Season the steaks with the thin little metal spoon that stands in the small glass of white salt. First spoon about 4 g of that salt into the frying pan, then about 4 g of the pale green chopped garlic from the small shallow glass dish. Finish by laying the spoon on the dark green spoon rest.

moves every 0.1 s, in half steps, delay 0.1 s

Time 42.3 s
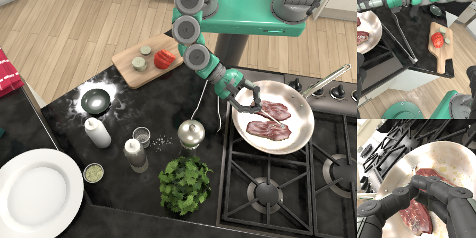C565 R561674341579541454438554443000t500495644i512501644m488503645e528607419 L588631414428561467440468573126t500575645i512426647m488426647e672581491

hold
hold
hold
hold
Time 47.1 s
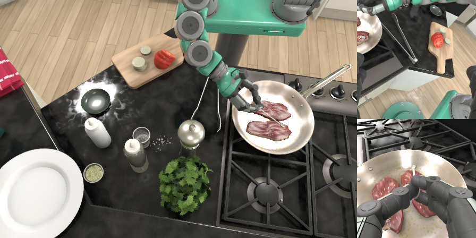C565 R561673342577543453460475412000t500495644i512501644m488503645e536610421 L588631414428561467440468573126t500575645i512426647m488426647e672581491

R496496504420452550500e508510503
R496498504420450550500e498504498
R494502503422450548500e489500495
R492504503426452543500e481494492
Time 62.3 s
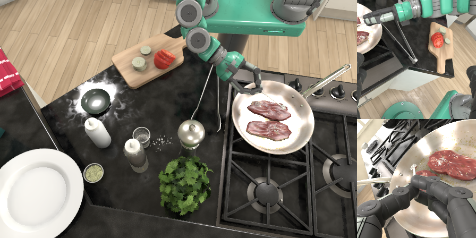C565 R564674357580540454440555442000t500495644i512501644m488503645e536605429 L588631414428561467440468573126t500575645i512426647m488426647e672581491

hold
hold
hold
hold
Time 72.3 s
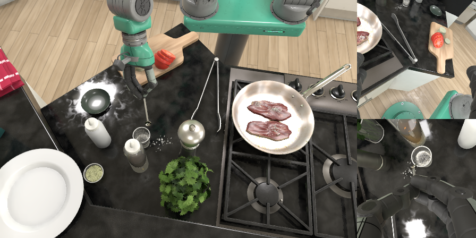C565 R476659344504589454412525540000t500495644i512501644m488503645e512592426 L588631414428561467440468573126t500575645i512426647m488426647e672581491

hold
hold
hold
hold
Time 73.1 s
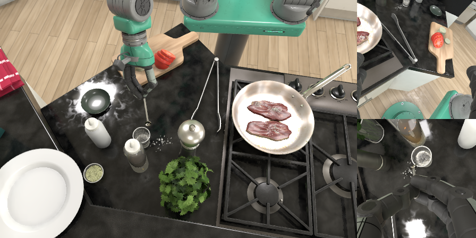C565 R476659344504589454412525540000t500495644i512501644m488503645e512592426 L588631414428561467440468573126t500575645i512426647m488426647e672581491

hold
hold
hold
hold
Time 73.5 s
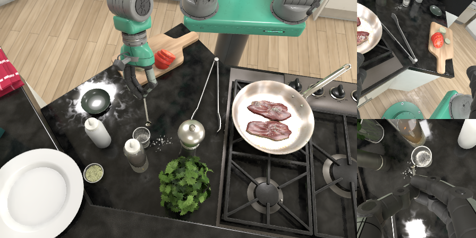C565 R476659344504589454412525540000t500495644i512501644m488503645e512592426 L588631414428561467440468573126t500575645i512426647m488426647e672581491

hold
hold
hold
hold
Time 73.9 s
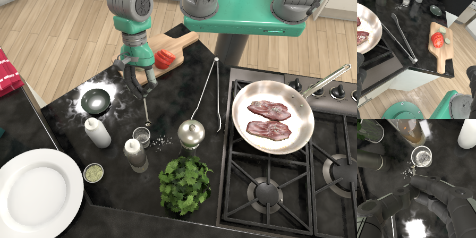C565 R476659344504589454412525540000t500495644i512501644m488503645e512592426 L588631414428561467440468573126t500575645i512426647m488426647e672581491

hold
hold
hold
hold
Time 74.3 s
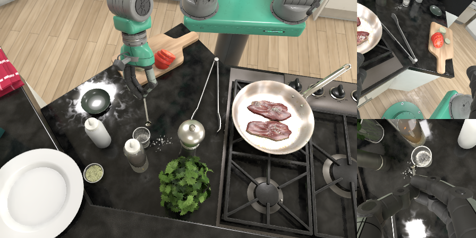C565 R476659344504589454412525540000t500495644i512501644m488503645e512592426 L588631414428561467440468573126t500575645i512426647m488426647e672581491

hold
hold
hold
hold
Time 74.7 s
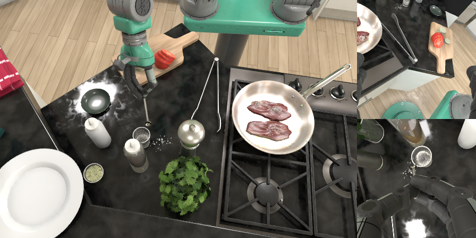C565 R476659344504589454412525540000t500495644i512501644m488503645e512592426 L588631414428561467440468573126t500575645i512426647m488426647e672581491

hold
hold
hold
hold
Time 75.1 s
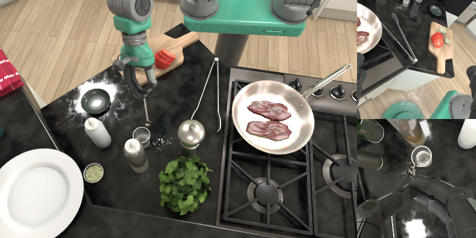C565 R476659344504589454412525540000t500495644i512501644m488503645e512592426 L588631414428561467440468573126t500575645i512426647m488426647e672581491

hold
hold
hold
hold
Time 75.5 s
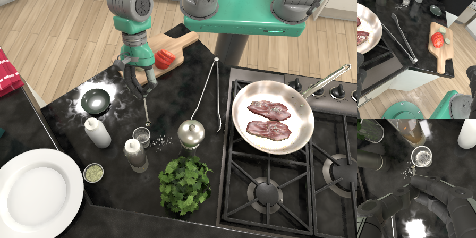C565 R476659344504589454412525540000t500495644i512501644m488503645e512592426 L588631414428561467440468573126t500575645i512426647m488426647e672581491

hold
hold
hold
hold
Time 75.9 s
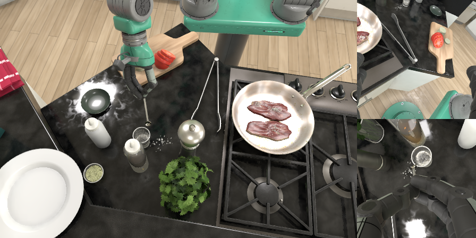C565 R476659344504589454412525540000t500495644i512501644m488503645e512592426 L588631414428561467440468573126t500575645i512426647m488426647e672581491

hold
hold
hold
hold
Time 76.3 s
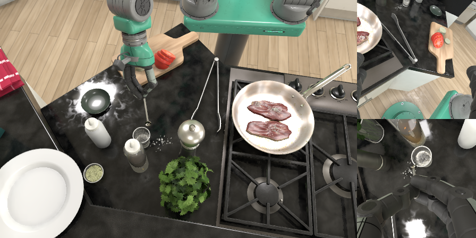C565 R476659344504589454412525540000t500495644i512501644m488503645e512592426 L588631414428561467440468573126t500575645i512426647m488426647e672581491

hold
hold
hold
hold
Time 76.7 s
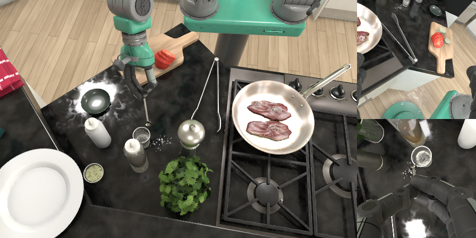C565 R476659344504589454412525540000t500495644i512501644m488503645e512592426 L588631414428561467440468573126t500575645i512426647m488426647e672581491

hold
hold
hold
hold
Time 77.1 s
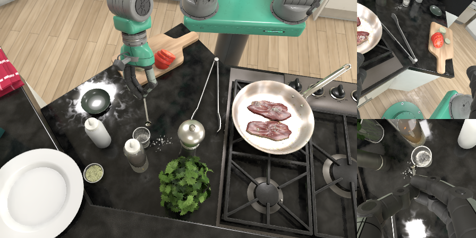C565 R476659344504589454412525540000t500495644i512501644m488503645e512592426 L588631414428561467440468573126t500575645i512426647m488426647e672581491

hold
hold
hold
hold
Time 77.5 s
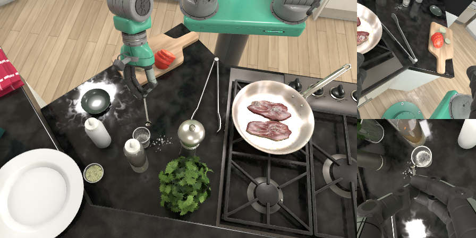C565 R476659344504589454412525540000t500495644i512501644m488503645e512592426 L588631414428561467440468573126t500575645i512426647m488426647e672581491

hold
hold
hold
hold
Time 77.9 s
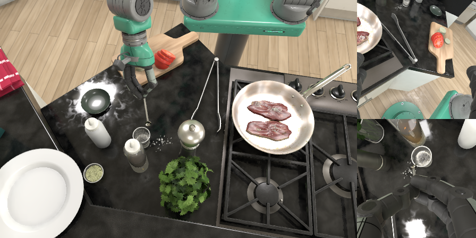C565 R476659344504589454412525540000t500495644i512501644m488503645e512592426 L588631414428561467440468573126t500575645i512426647m488426647e672581491

hold
hold
hold
hold
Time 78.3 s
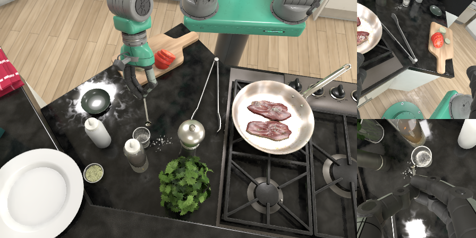C565 R476659344504589454412525540000t500495644i512501644m488503645e512592426 L588631414428561467440468573126t500575645i512426647m488426647e672581491

hold
hold
hold
hold
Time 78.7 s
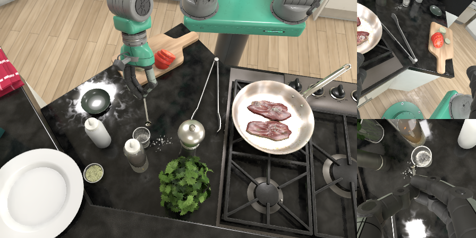C565 R476659344504589454412525540000t500495644i512501644m488503645e512592426 L588631414428561467440468573126t500575645i512426647m488426647e672581491

hold
hold
hold
hold
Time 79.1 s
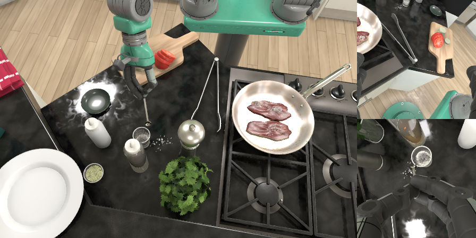C565 R476659344504589454412525540000t500495644i512501644m488503645e512592426 L588631414428561467440468573126t500575645i512426647m488426647e672581491

hold
Rt500509496m500488494
hold
hold
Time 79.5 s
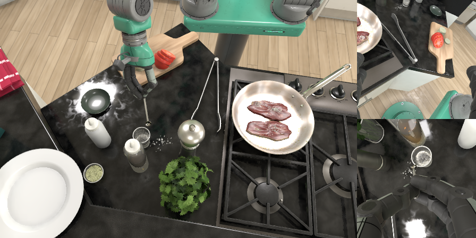C565 R476659344504589454412525540000t500495644i512501644m488503645e512592426 L588631414428561467440468573126t500575645i512426647m488426647e672581491

hold
R489502489504500500500
R478504476506498499500
R471508469508498501500
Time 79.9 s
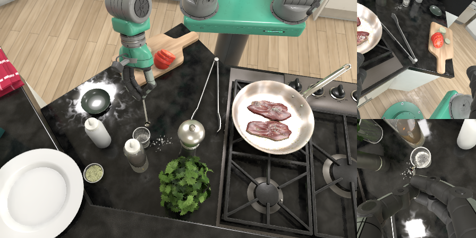C565 R473660341505590458411523540000t500495644i512501644m488503645e506593425 L588631414428560467440468573126t500575645i512426647m488426647e672581491

R471510469510498501500
R483516473512500501500
R494524480514500503500
R502538484516500502500
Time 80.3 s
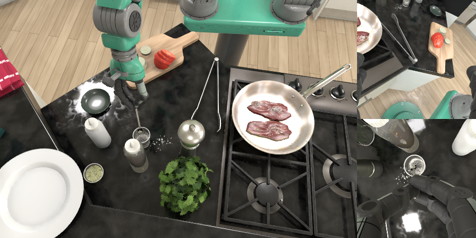C565 R470663337503594466411518541000t500495644i512501644m488503645e491600419 L588631414428560467440468573126t500575645i512426647m488426647e672581491

R502546482514500503500
R503546486510500503500e473542470
R501544492506500501500
R501540494
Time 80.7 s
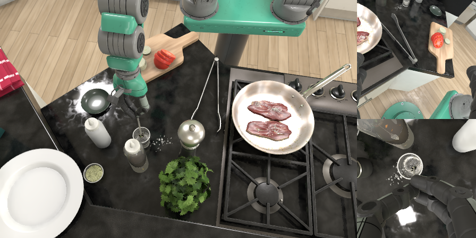C565 R471674334501597474411513543000t500495644i512501644m488503645e485608414 L588631414428560467440468573126t500575645i512426647m488426647e672581491

R502536496498500500500
R504526498494500499500
R502516500490500497500e531492511
R498510502486500497500e547482511
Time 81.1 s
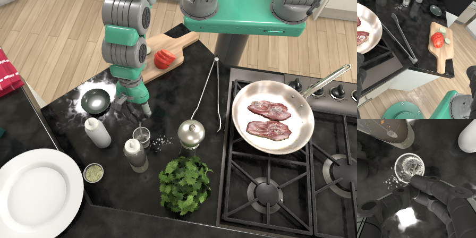C565 R471678333503595470411516542000t500495644i512501644m488503645e489609414 L588631414428561467439468573126t500575645i512426647m488426647e672581491

R501508506484500498500e559480512
R499506510482500496500
R497504514478500496500
R496498518476500496500
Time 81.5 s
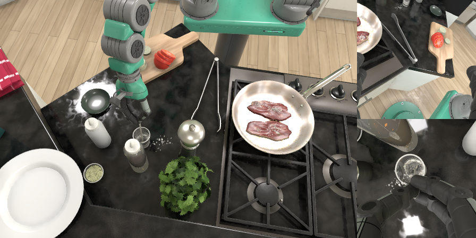C565 R470680336506589455411526539000t500494644i512501644m488503645e500606417 L588631414428561467440468573126t500575645i512426647m488426647e672581491

R494494523474500497500
R496490524471500495500
R494494525469500495500
R494502525469500495500
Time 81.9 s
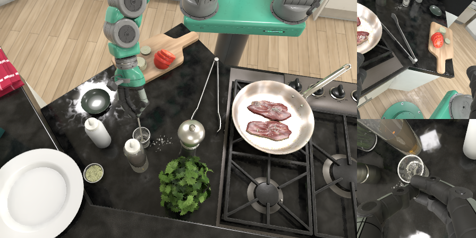C565 R469678340509578438413536533000t500495644i512501644m488503645e506602423 L588631414428561467440467573126t500575645i512426647m488426647e672581491

R497508526465500493500e485492536
R495512529461500492500e469500537
R495514529461500492500e455508537
R495512527459500492500e449518531
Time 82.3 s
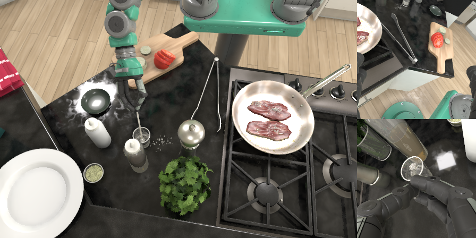C565 R468680346514554417416551519000t500495644i512501644m488503645e500601431 L588631414428560467440467573126t500575645i512426647m488426647e672581491

R494502525459500492500
R494490525465500493500
R500478518478498496500
R509474513488494499500
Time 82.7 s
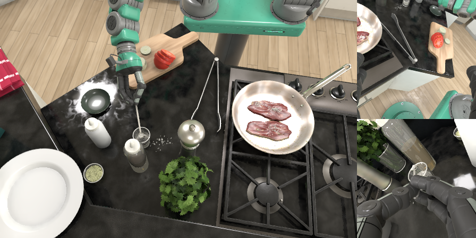C565 R468677350515534407418557507000t500495644i512501644m488503645e492605437 L588631414428561467440467573126t500575645i512426647m488426647e672581491

R527472513496486498500
R544474518500482500500
R562476518500476500500e528490503
R576480517500470500500e530496497
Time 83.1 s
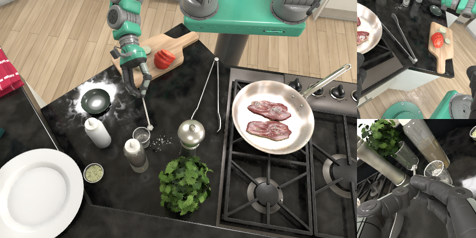C565 R479671354528533410418557495000t500495644i512501644m488503645e496602439 L588631414428561467440468573126t500575645i512426647m488426647e672581491

R580486514500468500500e525500492
R585488510500466498500e523502488
R587490506500466498500e523504484
R582494500500466500500e520506480
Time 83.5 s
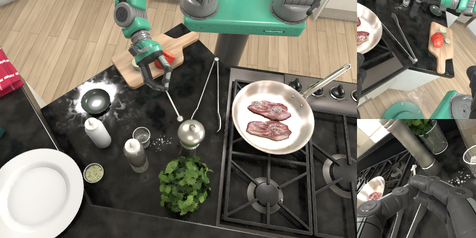C565 R495669356546533418421557478000t500495644i512501644m488503645e502602437 L588631414428561467439468573126t500575645i512426647m488426647e672581491

R580498494500468500500e518508474
R577502488502470500500e517510470
R579510484504468502500e519514466
R584514480504466504500t500510495m500489495e522516460
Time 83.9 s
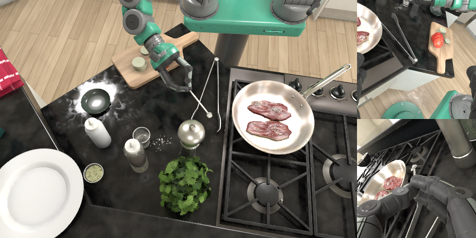C565 R515670354565535433428557460000t500495644i512501644m488503645e507604431 L588631414428561467439468573126t500575645i512426647m488426647e672581491

R588514477502466504500e524516459
R584516478504470504500e524516461
R578514478505472506500e525516465
R565510482503476506500
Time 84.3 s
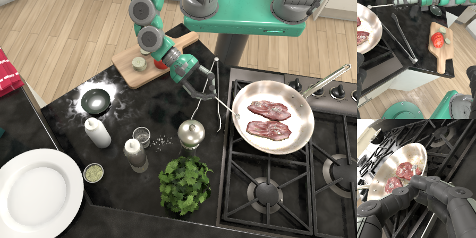C565 R533673349577540450437556446000t500495644i512501644m488503646e513607423 L588631414428561467439468573126t500575645i512426647m488426647e672581491

R545510486500484504500
R529506491500490502500
R514504497
hold
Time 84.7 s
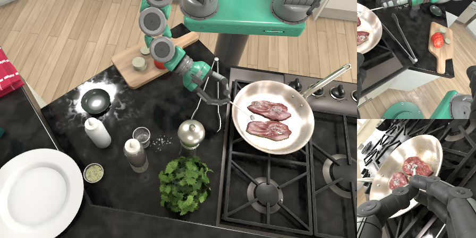C565 R538674348580541455439555442000t500495644i512501644m488503646e515609420 L588631414428561467440468573126t500575645i512426647m488426647e672581491

hold
hold
hold
hold
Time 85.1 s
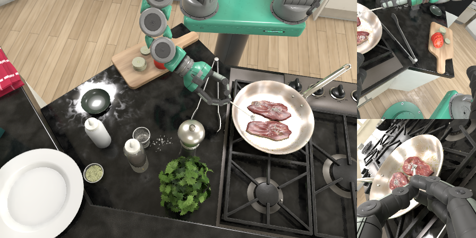C565 R538674348579541455439555442000t500495644i512501644m488503646e515609420 L588631414428561467440468573126t500575645i512426647m488426647e672581491

hold
hold
hold
hold
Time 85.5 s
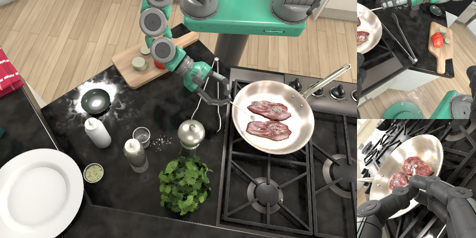C565 R538674348579541455439555442000t500495644i512501644m488503646e515609420 L588631414428561467440468573126t500575645i512426647m488426647e672581491

hold
hold
hold
hold
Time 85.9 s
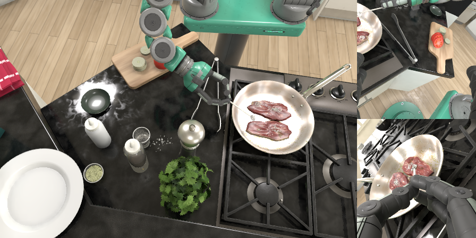C565 R538674348579541455439555442000t500495644i512501644m488503646e515609420 L588631414428561467440468573126t500575645i512426647m488426647e672581491

hold
hold
hold
hold
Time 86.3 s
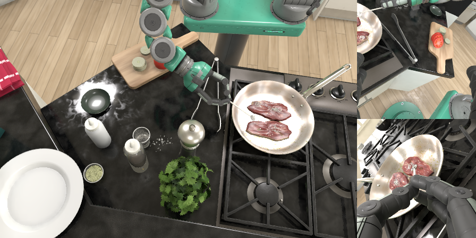C565 R538674348579541455439555442000t500495644i512501644m488503646e515609420 L588631414428561467440468573126t500575645i512426647m488426647e672581491

hold
hold
hold
hold
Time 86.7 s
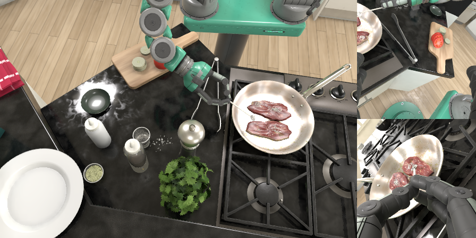C565 R538674348579541455439555442000t500495644i512501644m488503646e515609420 L588631414428561467440468573126t500575645i512426647m488426647e672581491

hold
hold
hold
hold
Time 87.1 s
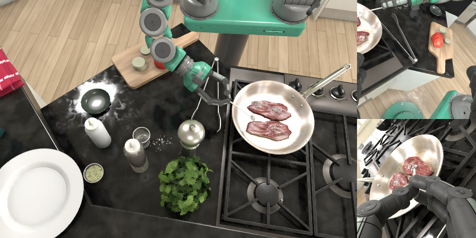C565 R538674348579541455439555442000t500495644i512501644m488503646e515609420 L588631414428561467440468573126t500575645i512426647m488426647e672581491

hold
hold
hold
hold
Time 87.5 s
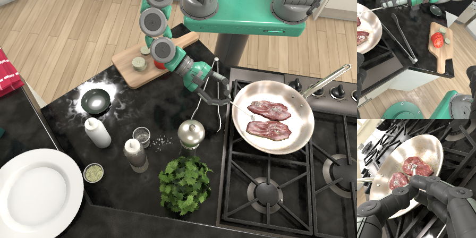C565 R538674348579541455439555442000t500495644i512501644m488503646e515609420 L588631414428561467440468573126t500575645i512426647m488426647e672581491

hold
hold
hold
hold
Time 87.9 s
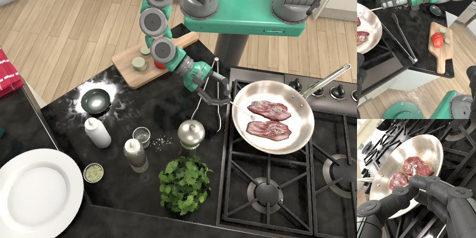C565 R538674348579541455439555442000t500495644i512501644m488503646e515609420 L588631414428561467440468573126t500575645i512426647m488426647e672581491

hold
hold
hold
hold
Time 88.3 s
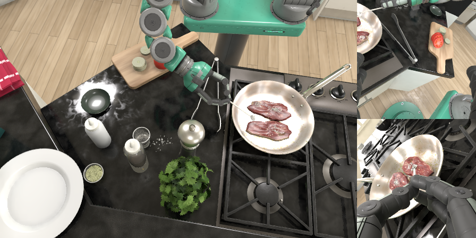C565 R538674348579541455439555442000t500495644i512501644m488503646e515609420 L588631414428561467440468573126t500575645i512426647m488426647e672581491

hold
hold
hold
hold
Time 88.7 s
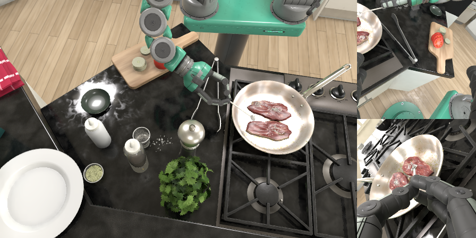C565 R538674348579541455439555442000t500495644i512501644m488503646e515609420 L588631414428561467440468573126t500575645i512426647m488426647e672581491

hold
hold
hold
hold
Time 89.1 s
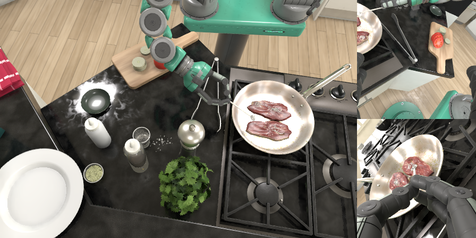C565 R538674348579541455439555442000t500495644i512501644m488503646e515609420 L588631414428561467440468573126t500575645i512426647m488426647e672581491

hold
hold
hold
hold
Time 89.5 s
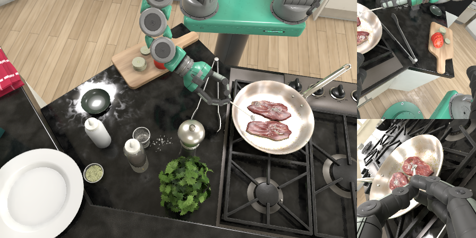C565 R538674348579541455439555442000t500495644i512501644m488503646e515609420 L588631414428561467440468573126t500575645i512426647m488426647e672581491

hold
hold
hold
hold
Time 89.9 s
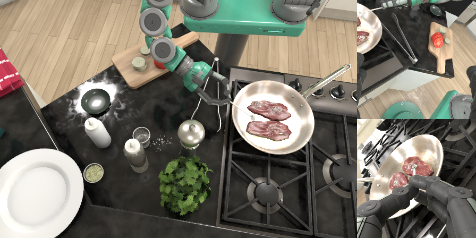C565 R538674348579541455439555442000t500495644i512501644m488503646e515609420 L588631414428561467440468573126t500575645i512426647m488426647e672581491

hold
hold
hold
hold
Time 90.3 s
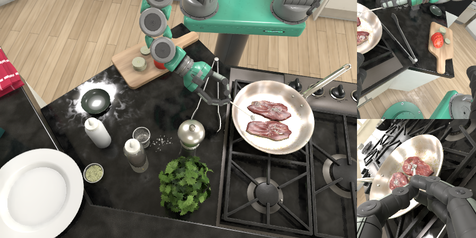C565 R538674348579541455439555442000t500495644i512501644m488503646e515609420 L588631414428561467440468573126t500575645i512426647m488426647e672581491

hold
hold
hold
hold
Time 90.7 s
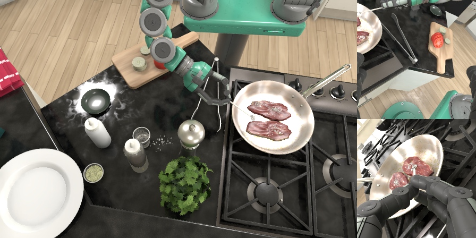C565 R538674348579541455439555442000t500495644i512501644m488503646e515609420 L588631414428561467440468573126t500575645i512426647m488426647e672581491

hold
hold
hold
hold
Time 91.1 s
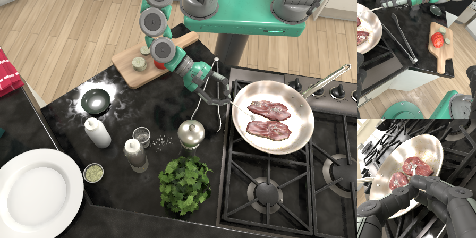C565 R538674348579541455439555442000t500495644i512501644m488503646e515609420 L588631414428561467440468573126t500575645i512426647m488426647e672581491

hold
hold
hold
hold
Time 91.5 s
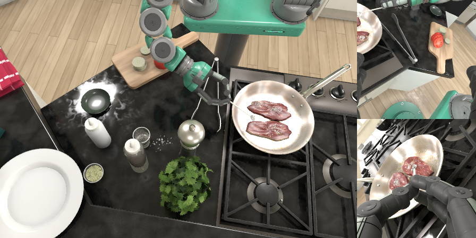C565 R538674348579541455439555442000t500495644i512501644m488503646e515609420 L588631414428561467440468573126t500575645i512426647m488426647e672581491

hold
hold
hold
hold
